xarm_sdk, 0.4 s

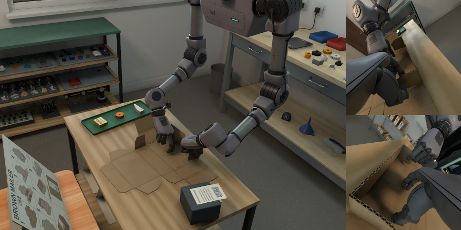R 335 -41 798, 16 1 -99, 6 100 2, 71, tips 15 3 124, 24 90 125, 5 89 125, -11 41 65, -27 37 58. L 301 101 814, 0 -7 -100, -5 100 -7, 0, tips 15 -36 109, 21 -49 108, 5 -45 63, -12 -42 56, -27 -39 52. Base. Camera 1105 878 1742, -56 -63 -54, -77 64 4
right.set_servo_cartesian([334.7, -41.1, 797.8, 178.6, 9.3, 176.5])
right.set_gripper_position(630)
right.move_thumb(14.7, 3.1, 124.0)
right.move_index(24.4, 89.5, 125.5)
right.move_middle(5.0, 89.0, 125.0)
right.move_ring(-11.4, 40.6, 65.0)
right.move_little(-27.0, 37.5, 58.1)
left.set_servo_cartesian([300.6, 100.5, 814.0, -176.1, 0.0, -176.9])
left.set_gripper_position(0)
left.move_thumb(15.2, -36.2, 108.7)
left.move_index(21.0, -48.9, 108.1)
left.move_middle(5.0, -44.7, 63.4)
left.move_ring(-11.7, -42.1, 56.3)
left.move_little(-27.4, -38.7, 51.5)
base.move(0.0, 0.0, 0.0)

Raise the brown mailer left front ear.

right.set_servo_cartesian([327.8, -42.1, 782.7, 178.3, 8.9, 177.4])
right.set_gripper_position(606)
right.move_thumb(15.4, 5.6, 124.7)
right.move_index(24.4, 89.1, 125.8)
right.move_middle(5.0, 89.2, 125.0)
right.move_little(-27.2, 37.4, 58.1)
left.set_servo_cartesian([304.4, 102.4, 804.0, -176.2, 0.2, -177.2])
left.move_thumb(19.2, -59.8, 93.7)
left.move_index(20.0, -29.7, 93.0)
left.move_middle(5.0, -44.9, 63.2)
left.move_ring(-11.7, -43.1, 55.3)
left.move_little(-27.4, -39.7, 50.5)
base.move(-0.1, 0.0, 0.0)
